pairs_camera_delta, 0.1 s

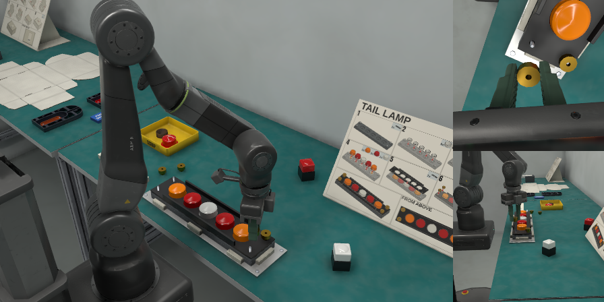R 66 190 1131, 2 83 56, 22 -55 81, 24. Base. Camera 902, -2 -83 -55

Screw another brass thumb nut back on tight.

position x=-8 y=+1 z=+11 rotation rx=-0.4 ry=-14.6 rz=-9.7 grip=-24 | base forward=+0 left=+0 turn_left=+0.0
